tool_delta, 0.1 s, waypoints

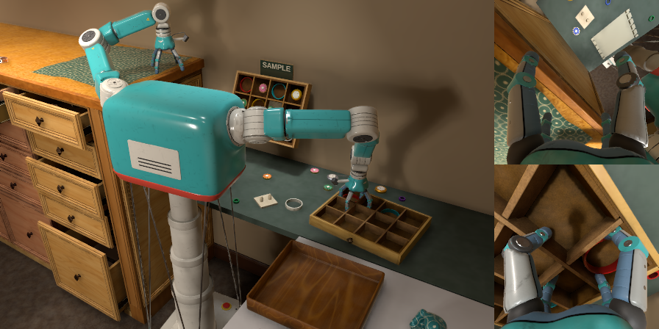R 394 993 1406, -1 100 0, 65 1 76, 95, tips 0 -54 123, 54 0 123, 0 54 123, -54 0 123. L -340 560 1795, 0 100 0, 90 0 -43, 126, tips 0 73 123, 73 0 123, 0 -73 123, -73 0 123. Base. Camera 1021, -1 50 87, 100 2 0

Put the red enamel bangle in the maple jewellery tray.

R501500500500499500507t500495500i503500501m500501501r495500500 L500501500 B500500500
